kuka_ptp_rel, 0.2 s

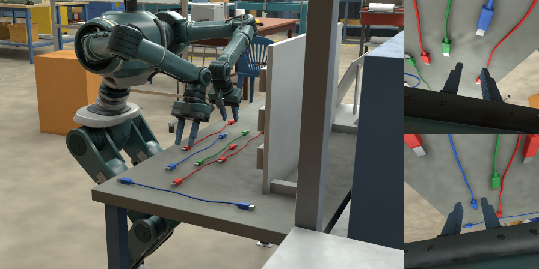R joints 104 40 -122 118 -98 92 -14, 385 -259 63, 1 -47 -88, 100 0 0, 34. L joints 98 9 -114 100 -86 94 0, 384 83 60, 0 47 -88, -100 -2 -1, 34. Torso joints 310. Base. Camera 1136 -1597 555, -44 85 -29, 89 46 0

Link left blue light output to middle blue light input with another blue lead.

R: PTP_REL {A1 0.03, A2 -0.21, A3 0.07, A4 0.01, A5 0.12, A6 0.14, A7 0.19}
L: PTP_REL {A1 0.04, A2 0.24, A3 -0.02, A4 0.25, A5 -0.08, A6 -0.10, A7 0.02}
SET_base({forward 0.9, left -29.0, turn_left -0.01})
